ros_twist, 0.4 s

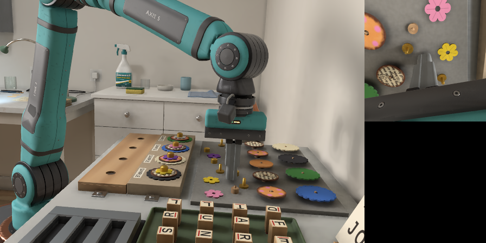R 711 -189 27, 0 0 -100, -97 -26 0, 0. Camera 847 -838 264, -34 92 -21, 93 36 3

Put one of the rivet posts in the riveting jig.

twist: {linear: {x: 0.022, y: -0.009, z: 0.048}, angular: {x: 0.00, y: 0.00, z: 0.00}}
gripper: {position: 0.020}
